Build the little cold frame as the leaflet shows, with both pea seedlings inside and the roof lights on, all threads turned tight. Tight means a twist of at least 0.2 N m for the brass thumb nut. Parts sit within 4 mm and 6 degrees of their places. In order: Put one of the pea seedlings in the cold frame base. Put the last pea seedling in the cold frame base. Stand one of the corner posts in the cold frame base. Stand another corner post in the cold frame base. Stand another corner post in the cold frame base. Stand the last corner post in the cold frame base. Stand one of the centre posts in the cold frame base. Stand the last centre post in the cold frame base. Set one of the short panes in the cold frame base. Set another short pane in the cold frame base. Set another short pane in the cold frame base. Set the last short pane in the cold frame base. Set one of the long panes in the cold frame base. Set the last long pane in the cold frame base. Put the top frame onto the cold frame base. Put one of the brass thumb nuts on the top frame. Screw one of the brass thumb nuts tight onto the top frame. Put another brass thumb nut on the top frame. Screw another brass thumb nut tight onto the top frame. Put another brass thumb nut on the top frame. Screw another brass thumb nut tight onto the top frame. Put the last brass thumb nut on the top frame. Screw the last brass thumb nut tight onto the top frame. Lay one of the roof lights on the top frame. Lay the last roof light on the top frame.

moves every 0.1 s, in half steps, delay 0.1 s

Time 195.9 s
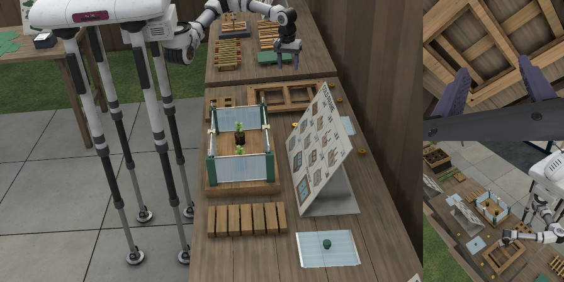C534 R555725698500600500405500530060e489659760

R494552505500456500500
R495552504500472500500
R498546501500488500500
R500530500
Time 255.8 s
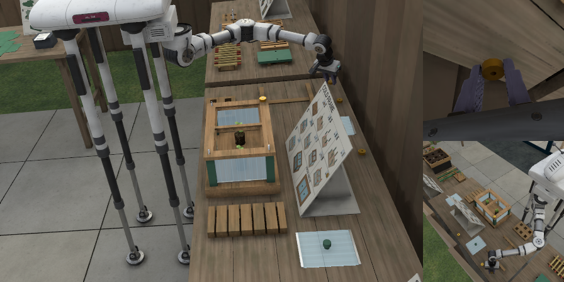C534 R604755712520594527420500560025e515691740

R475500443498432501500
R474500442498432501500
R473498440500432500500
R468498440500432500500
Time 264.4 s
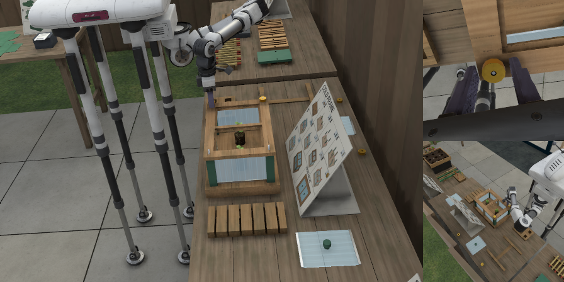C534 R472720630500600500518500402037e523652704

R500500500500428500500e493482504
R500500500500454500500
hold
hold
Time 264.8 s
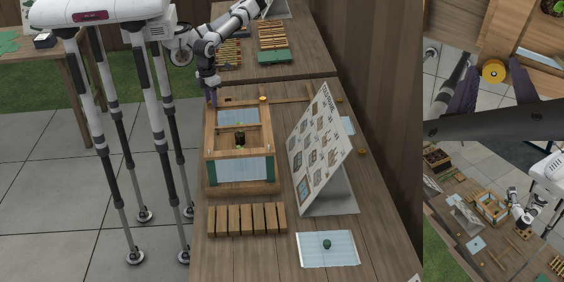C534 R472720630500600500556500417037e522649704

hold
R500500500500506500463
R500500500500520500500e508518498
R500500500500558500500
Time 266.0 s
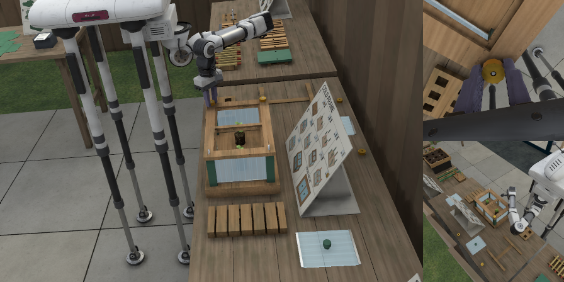C534 R472720630500600500415500447026e530674698

R500498500500620500500e501510497
R500498500499618498500e498496501
R500498500501618497500e501498497
R500498500501618497500e500492500
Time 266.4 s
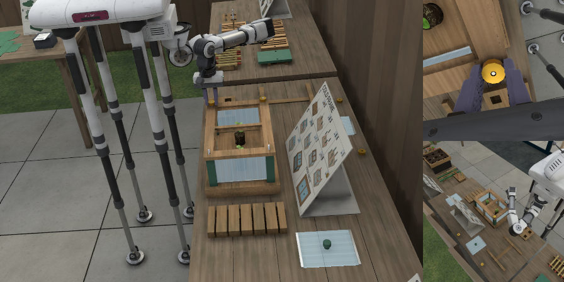C534 R472720630500600500405500531026e530675698

R500498500500620500500e499504498
R500498500500620500500e498496501
R500498500499620498500e499502498
R500498500499618498500e498496501
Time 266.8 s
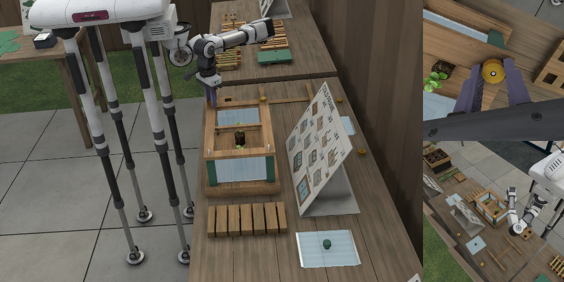C534 R472720630500600500464500593026e530675698

R500498500501618497500e501498497
R500498500501618497500e500492500
R500498500502620499500e501500497
R500498500502620499500e503508496
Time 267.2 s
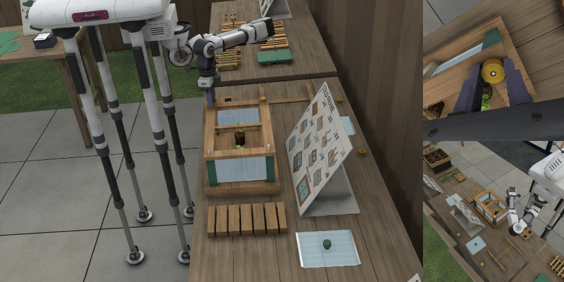C534 R472720630500600500548500588026e530675698

R500498500499618498500e499504498
R500498500499618498500e498496501
R500498500501620497500e499494498
R500498500501620497500
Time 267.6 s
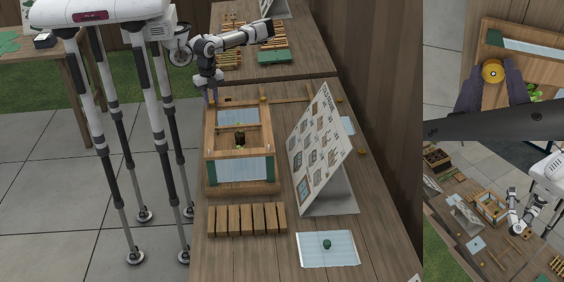C534 R472720630500600500598500519026e530675698

R500498500501610497500
R500498500500570500500
R500498500500526500500
hold
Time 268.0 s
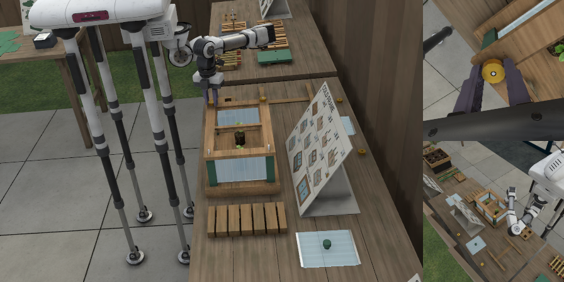C534 R472720630499600500590500456026e531681696

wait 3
R500496500
hold
hold
R500496500500494500511
R500496500500482500500
R500496500500444500500
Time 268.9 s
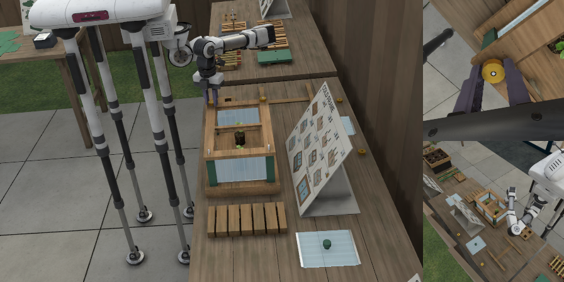C534 R472720630500600500591500459026e530680696

R500496500500406500500
R500496500500388500500
R500498500500384500500
R500500500499382503500
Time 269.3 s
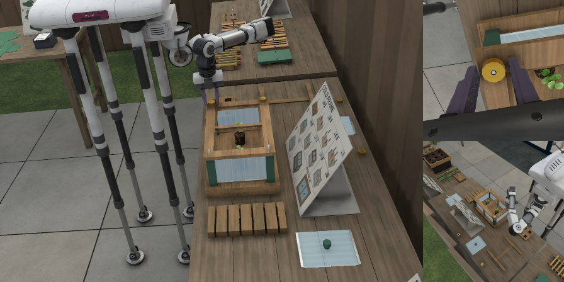C534 R472719630501600500593499536037e529670699

R500500500499384503500
R498502501501384502500e484440517
R500500500500384500500
R500500500498384501500e484458512
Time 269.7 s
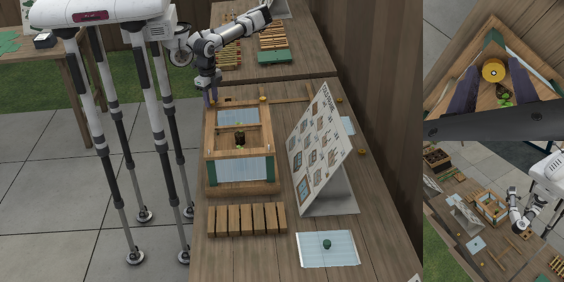C534 R472719630500600500543500590037e525657702

R500500500498384501500e493482508
R500500500498384501500e501504502
R500500500500384500500e502500499
R500500500499384503500e502508499
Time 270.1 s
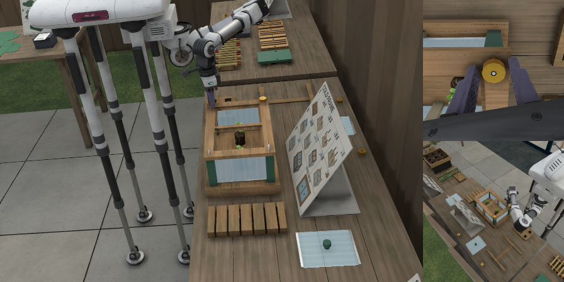C534 R472719630500600500460500592037e525655703

R500500500499382503500e495490504
R500500500498382501500e496496502
R500500500500384500500e497496499
R500500500500384500500e502502499
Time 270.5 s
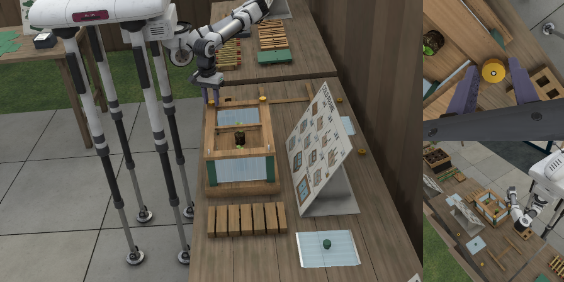C534 R472719630500600500404500529037e524655703

R500500500500384500500e504504498
R500500500498384501500e498498501
R500500500498384501500e501502502
R500500500500384500500e500496500
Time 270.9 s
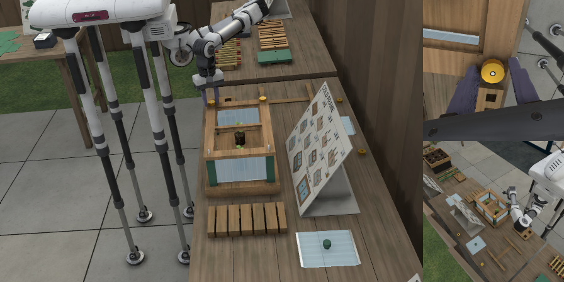C534 R472719630500600500416500447037e524655703

R500500500501384502500e501502497
R500500500501382502500e500502500
R500500500498382501500e498498501
R500500500500384500500
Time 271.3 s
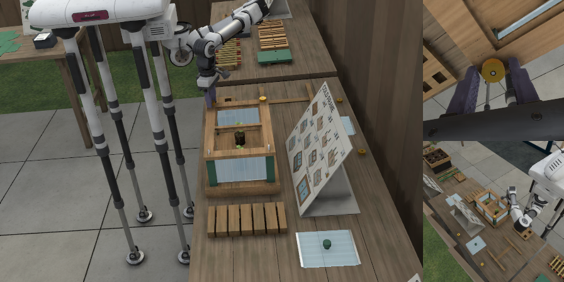C534 R472720630500600500486500401037e524655703

R500500500500392500500e479454508
R500500500500432500500
R500500500500474500500
hold
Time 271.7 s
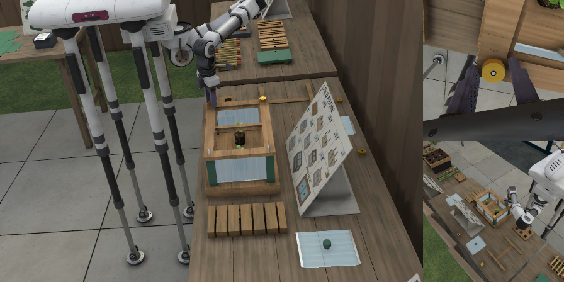C534 R472719630500600500546500411037e521648704

hold
hold
hold
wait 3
R500502500500506500463
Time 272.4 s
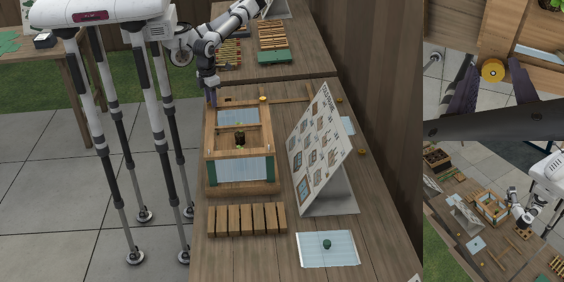C534 R472719630500600500547500412037e521648704

R500502500500520500500
R500500500500558500500
R500498500500596500500e522552491
R500500500500614500500
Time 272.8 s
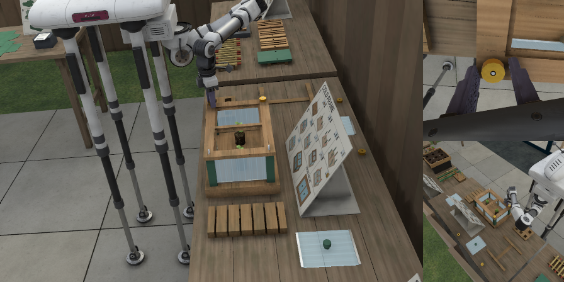C534 R472720630500600500508500400027e524654703

R500500500499616498500
R500500500499618498500e519558484
R502500499500618500500
R502500499500618500500
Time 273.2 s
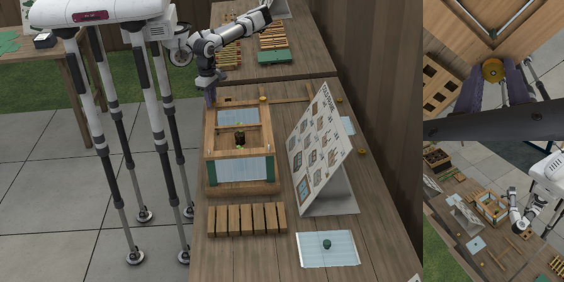C534 R472720630500600500429500430026e528667701

R501500497499618498500e511554481
R501500497499620498500
R499500498499620498500e503516492
R499500498499618498500e501504497
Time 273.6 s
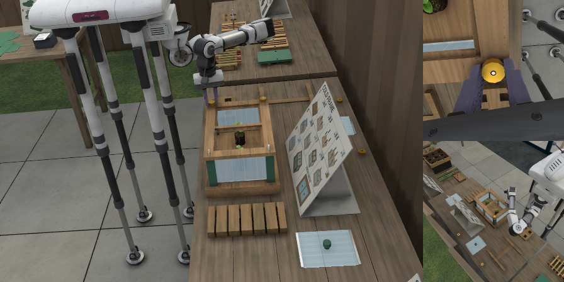C534 R472720630500600500400500510026e530675698

R499500498499618498500e498492501
R499500498499620498500e499500498
R499500498499620498500e498494501
R499498498499618498500e499500498
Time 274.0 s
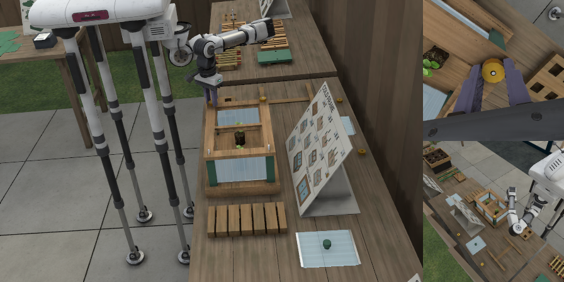C534 R472720630500600500444500583026e530675698

R499498498499618498500e498492501
R499498498501620497500e503502496
R499498498502620499500e502496499
R499498498500618500500e500502500
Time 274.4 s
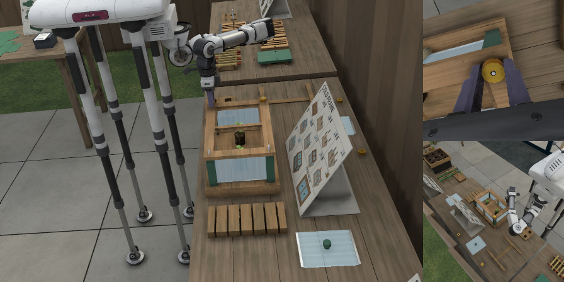C534 R472720630500600500528500596026e530675698

R498498501500618500500e497490504
R500498500499618498500e499504498
R500498500501618497500e500494500
R500498500501620497500e501500497
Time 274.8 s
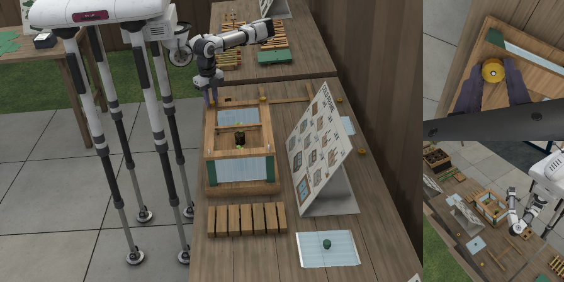C534 R472720630500600500592500540026e530675698

R500498500502620499500e500494500
R500498500502618499500e502506495
R500498500499610498500
R500498500499570498500
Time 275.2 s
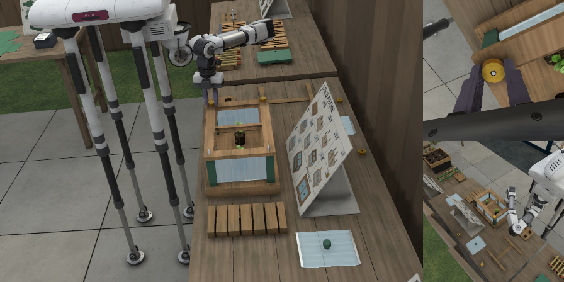C534 R472720630500600500590500457026e530678697

R500498500499526498500
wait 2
R500498500500500500500
hold
R500498500500498500511
R500498500500492500500
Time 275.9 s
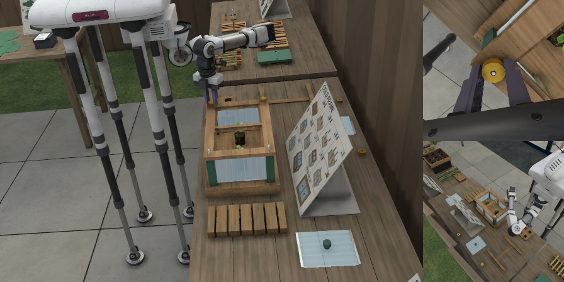C534 R472720630500600500585500447026e530679696

R500498500500464500500
R500498500500422500500
R500498500500392500500
R500500500500382500500
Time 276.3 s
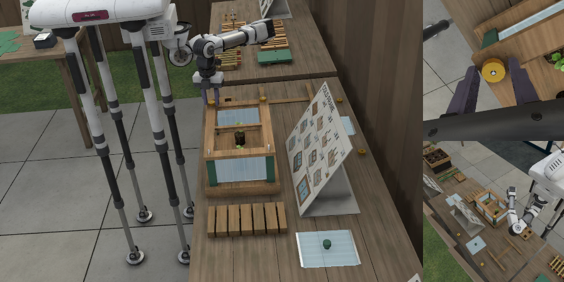C534 R472720630500600500600500495037e530673698

R500500500498382501500
R500500500499382503500
R501500502499380503500
R500500500499380503500e477438518
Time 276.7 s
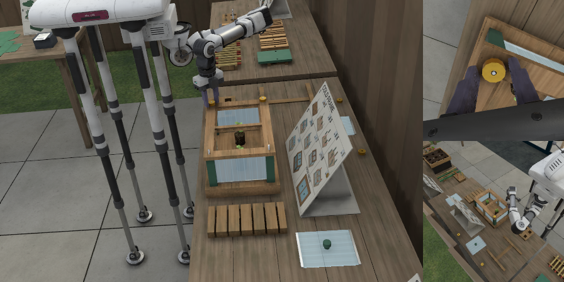C534 R472720630500600500568500574037e527662702

R498500501500382500500e479444512
R498500501500382500500e491476504
R500500500498382501500e504510500
R502500499498382501500e501500502
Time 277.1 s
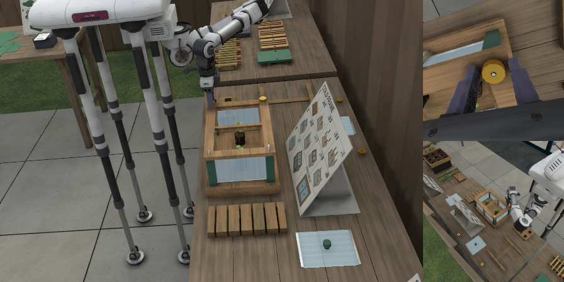C534 R472720630500600500487500599037e525656703

R500500500499382503500e498500501
R500500500501380502500e500502500
R500500500500380500500e504506498
R500500500500382500500e504508498
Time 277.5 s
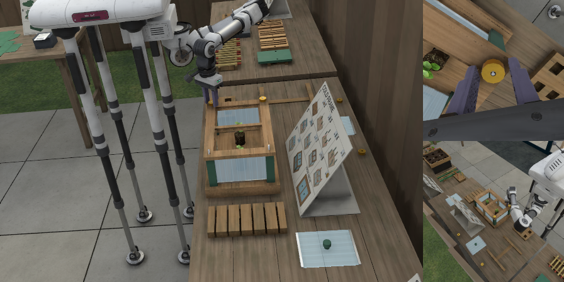C534 R472720630500600500410500543037e525655703

R500500500498382501500e497496504
R500500500498382501500e501504502
R500500500500380500500e500498500
R500500500500380500500e501500497
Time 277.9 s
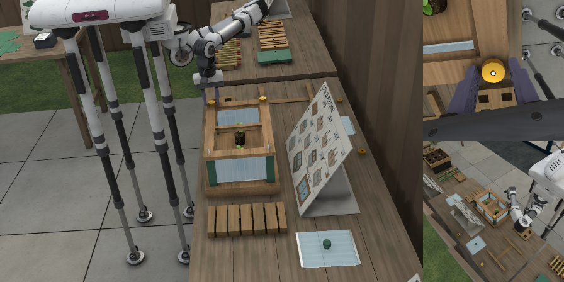C534 R472720630500600500405500469037e525656703

R500500500500382500500e502502499
R500500500498382501500e498498501
R500500500498382501500e500502500
R500500500500382500500e496490502
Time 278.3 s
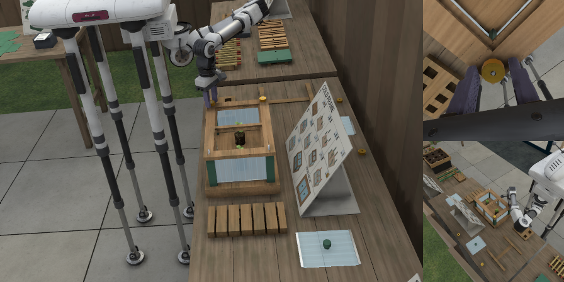C534 R472720630500600500474500404037e525656703

R500500500501380502500e497496499
R500500500501380502500e495488503
R500500500500408500500
R500500500500454500500
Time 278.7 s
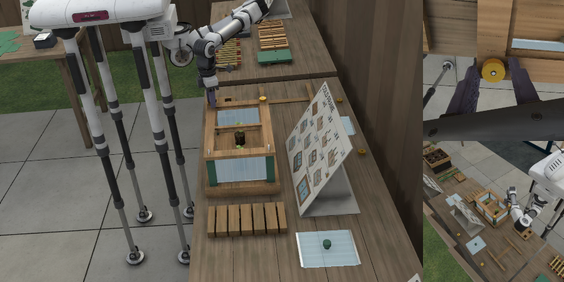C534 R472720630500600500545500411037e523652704

hold
hold
R500500500500506500463
R500500500500520500500
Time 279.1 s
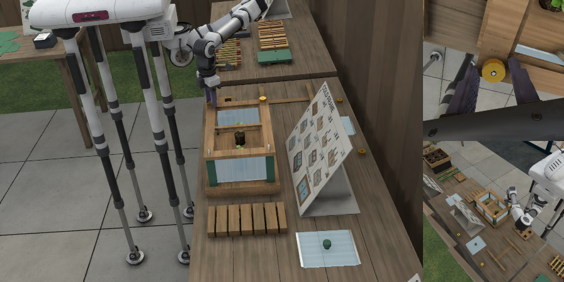C534 R472720630500600500546500411037e523652704

R500500500500558500500e514534493
R500500500499596498500
R500500500499614498500
R500500500499618498500e519560484
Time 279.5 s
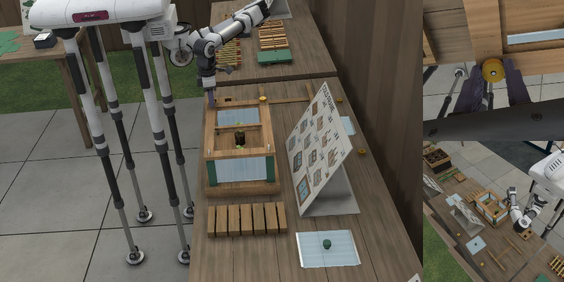C534 R472720630500600500476500403025e526660702

R500500500500618500500
R500500500502618499500
R500498500501620497500e513554480
R500498500499620498500e506542486
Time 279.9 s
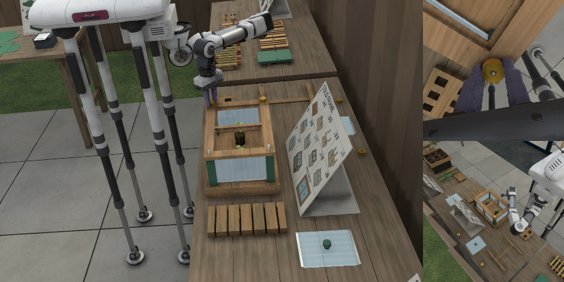C534 R472720630500600500415500447025e529673699

R500498500500618500500e502516495
R500498500501618497500e501500497
R500498500501618497500e500492500
R500498500501620497500e501500497
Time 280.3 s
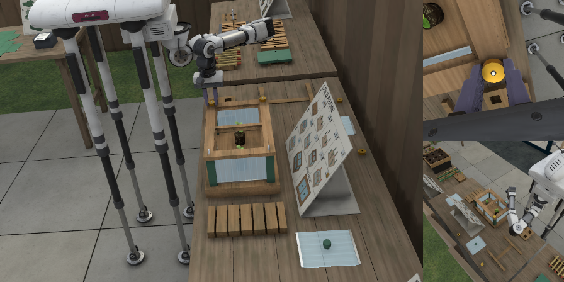C534 R472720630500600500405500531025e530675698

R500498500501620497500e500494500
R500498500501618497500e501500497
R500498500499618498500e498496501
R500498500500620500500e498496501
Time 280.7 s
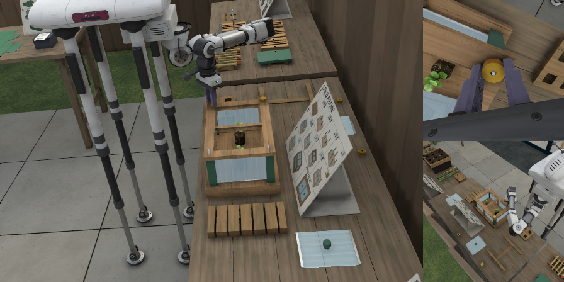C534 R472720630500600500463500593025e530675698

R500498500501620497500e500494500
R500498500501618497500e501500497
R500498500501618497500e500494500
R500498500502618499500e501500497
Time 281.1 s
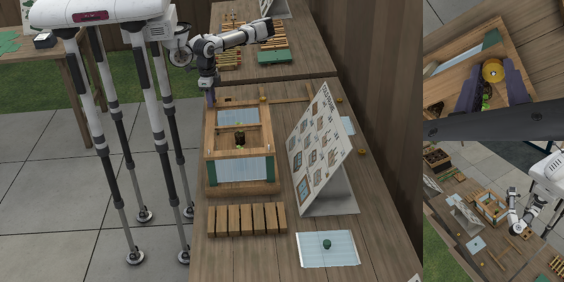C534 R472720630500600500548500588025e530675698

R500498500502620499500e500494500
R500498500501620497500
R500498500501618497500e501498497
R500498500501618497500e502506495
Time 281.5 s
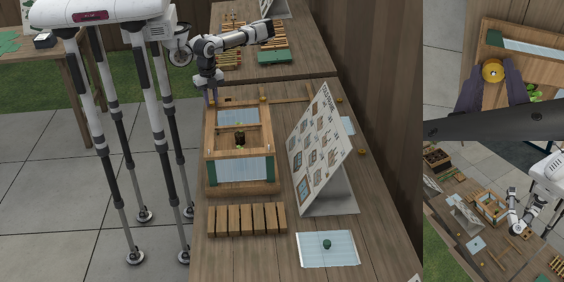C534 R472720630500600500598500519025e530676698

R500498500501620497500
R500498500501612497500
R500498500500570500500
R500498500500526500500
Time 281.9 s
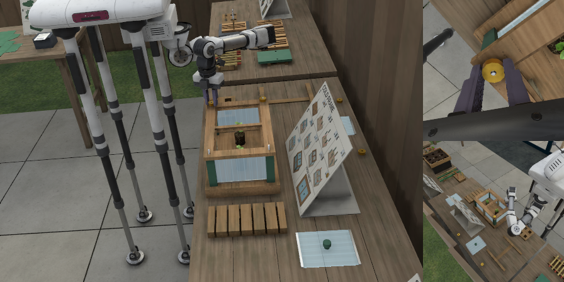C534 R472720630500600500585500447025e531683695

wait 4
R500496500
hold
hold
R500496500500494500512
R500496500500480500500
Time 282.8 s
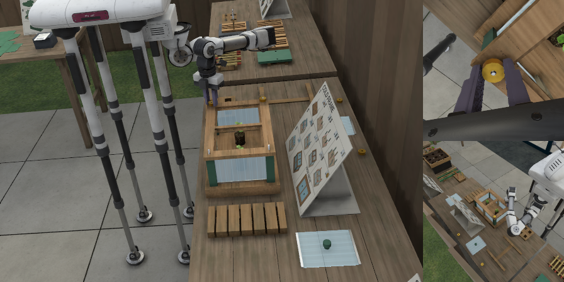C534 R472720630500600500585500447025e531683695

R500496500500442500500
R500496500500406500500
R500500500500386500500
R500502500501382502500e490440520
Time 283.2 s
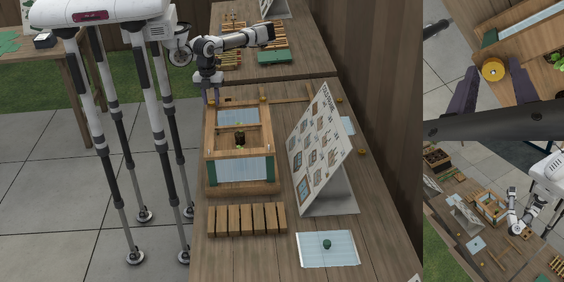C534 R472719630500600500600500495037e530675697

R500500500499382503500
R500500500498382501500
R498500501500382500500
R498500501501382502500
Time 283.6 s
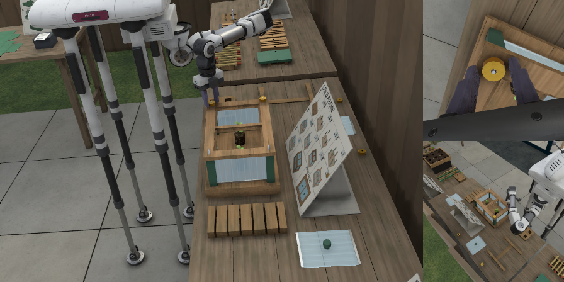C534 R472720630500600500568500573037e527662701

R500500500499382503500
R500500500498380501500e492476511
R500500500498380501500e495490504
R500500500498382501500e501502502
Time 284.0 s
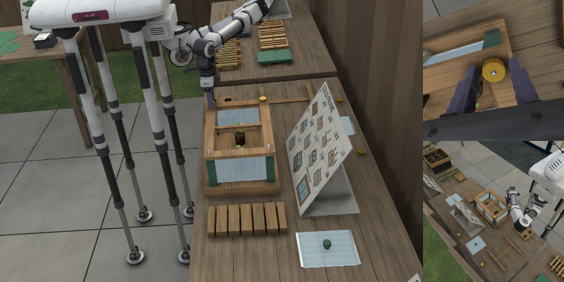C534 R472719630500600500476500597037e524655703

R500500500500382500500e502502499
R500500500500382500500e500498500
R500500500498382501500e501502502
R500500500498382501500e497494504
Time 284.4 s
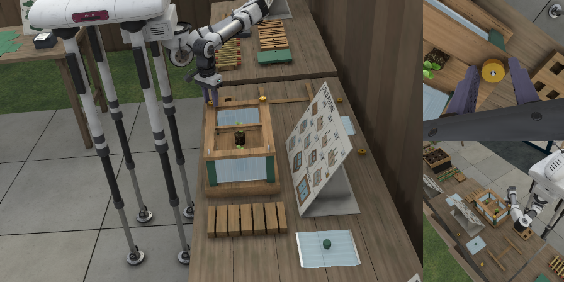C534 R472719630500600500415500553037e524655703

R500500500499382503500e500504500
R500500500501382502500e500500500
R500500500500382500500e500498500
R500500500500380500500e505512497
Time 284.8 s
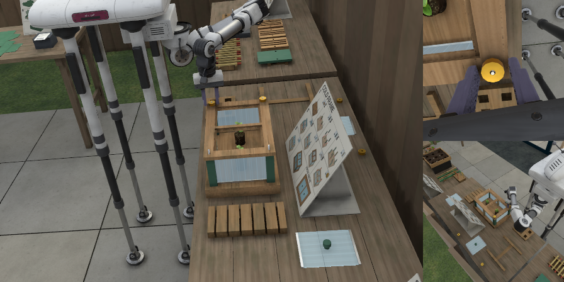C534 R472719630500600500405500469037e524655703

R500498500498380501500e500504500
R502500499500382500500e502502499
R500500500500382500500e499498498
R500500500500382500500e500498500
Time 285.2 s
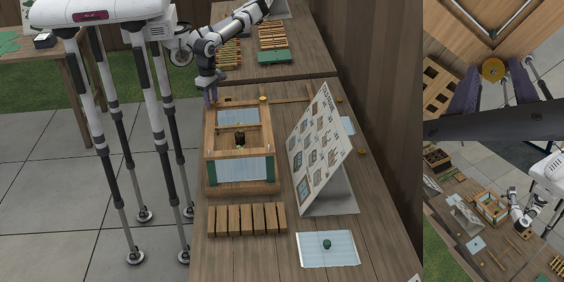C534 R472719630500600500463500407037e525656703

R500500500500382500500
R500500500500390500500e482454509
R498500501498430501500
R500500500498474501500
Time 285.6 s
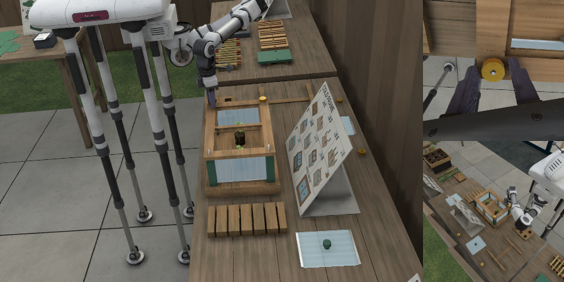C534 R472719630500600500542500409037e522649704

hold
hold
hold
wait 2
R500502500
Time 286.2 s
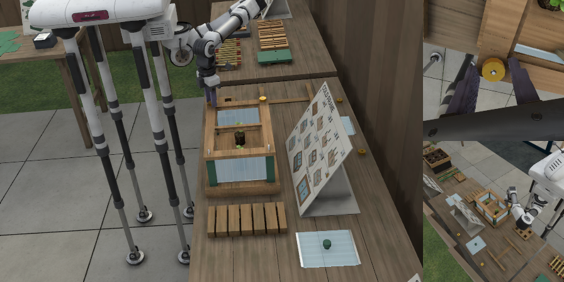C534 R472719630500600500546500411037e522649705

hold
hold
hold
R500500500500506500463
R500500500500518500500
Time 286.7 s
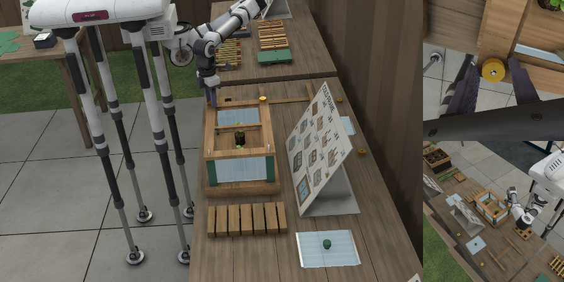C534 R472720630500600500545500411037e522649705

R500500500502556499500
R500500500502596499500e522550487
R500500500500614500500
R500500500500618500500
